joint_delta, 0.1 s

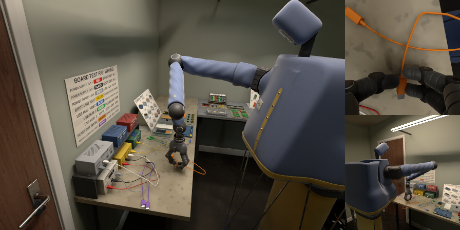R joints 97 31 -125 128 -61 -14 28, 524 -131 32, 0 0 -100, -90 44 0, 5, tips 0 -16 158, 15 9 160, -15 15 160. Torso joints 795. Base. Camera 531 771 739, 4 -92 -38, -100 -6 5

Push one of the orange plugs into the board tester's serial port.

R484494486486516484488495t500516490i500487493m500487493 B500500500
